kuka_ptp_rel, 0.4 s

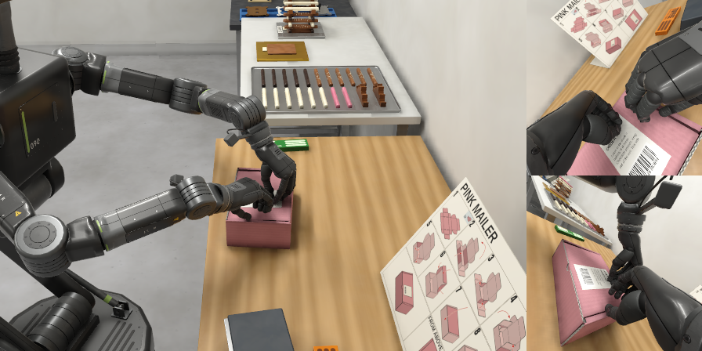R joints 73 25 -67 75 93 -38 -30, 623 12 98, 20 37 -91, 43 80 43, 17, tips 15 31 124, 21 64 126, 5 64 125, -12 65 122, -27 66 109. L joints 78 20 -61 68 54 -72 31, 659 84 93, -7 -7 -99, -97 23 5, 0, tips 14 -41 123, 22 -51 125, 4 -48 124, -12 -51 122, -28 -53 109. Torso joints 236. Base. Camera 954 -1036 896, -23 81 -54, 96 28 0

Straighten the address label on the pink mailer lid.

R: PTP_REL {A1 0.32, A2 0.27, A3 0.13, A4 0.30, A5 0.06, A6 -0.33, A7 0.28}
R: GRIP(36.6)
R: SET_thumb({thumb_x 0.0, thumb_y -7.6, thumb_z -0.7})
R: SET_index({index_x 0.0, index_y 5.1, index_z -1.0})
R: SET_middle({middle_x -1.0, middle_y 5.4, middle_z 0.1})
R: SET_ring({ring_x 0.0, ring_y 5.5, ring_z 0.0})
R: SET_little({little_x 0.1, little_y 5.5, little_z 0.0})
L: PTP_REL {A1 0.36, A2 0.22, A3 0.22, A4 0.29, A5 0.26, A6 -0.52, A7 -0.08}
L: GRIP(0.2)
L: SET_thumb({thumb_x 0.0, thumb_y 2.0, thumb_z 1.0})
L: SET_index({index_x 0.4, index_y -1.3, index_z -0.2})
L: SET_middle({middle_x 0.1, middle_y -2.7, middle_z 0.1})
L: SET_ring({ring_x 0.0, ring_y -2.0, ring_z 0.0})
L: SET_little({little_x -0.1, little_y -1.8, little_z 0.0})
